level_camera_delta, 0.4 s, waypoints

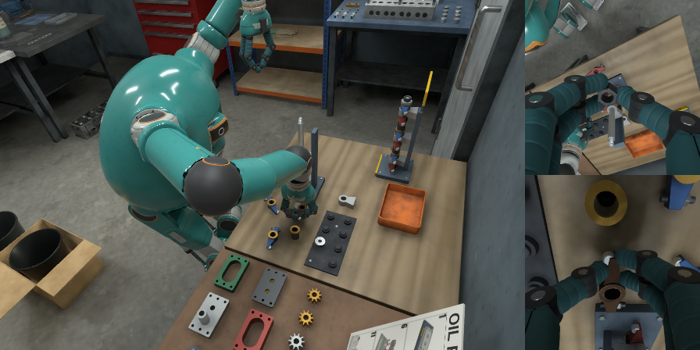R 33 744 629, 2 99 13, -95 -3 32, 5, tips 0 -11 145, 12 10 146, -12 13 147. L -49 409 910, -2 100 0, 82 1 57, 7, tips 0 11 144, 12 -12 146, -12 -14 147. Base. Camera 780, -7 68 73, 100 10 0

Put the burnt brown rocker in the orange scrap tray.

R548465503500535500495t500525486i500481491m500478489 L500501500500500500493t500494497i500504498m500505498
